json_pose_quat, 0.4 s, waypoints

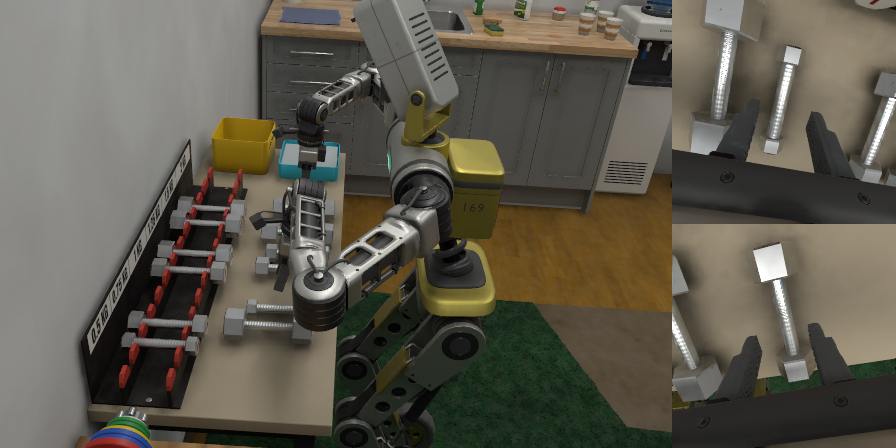R 307 -265 99, 7 0 -100, 3 -100 0, 46. L 328 165 100, 24 0 -97, 1 -100 0, 46. Base. Camera 223 1333 942, 0 -86 -52, -100 -3 5
{"right": {"position": [0.307, -0.265, 0.099], "rotation": [0.000, -0.999, -0.017, -0.035], "gripper": 0.046}, "left": {"position": [0.328, 0.165, 0.100], "rotation": [0.000, 0.992, 0.007, 0.123], "gripper": 0.046}, "base": [0.000, 0.000, 0.000]}

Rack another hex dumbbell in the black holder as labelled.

{"right": {"position": [0.308, -0.266, 0.019]}, "left": {"position": [0.328, 0.165, 0.016], "rotation": [0.000, 0.993, 0.004, 0.122]}}
